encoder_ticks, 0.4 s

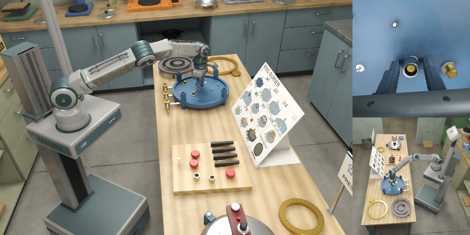R joints -44 68 36 49 -35 71 67, 439 583 61, 0 0 -100, 8 -100 0, 37. Torso joints 556. Base. Camera 1044 -694 922, -41 68 -60, 87 49 -5
1552,2823,2452,2606,1651,2855,2809,37,556,0,0,2048

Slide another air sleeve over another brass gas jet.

1575,2764,2458,2632,1671,2888,2795,40,556,0,0,2048
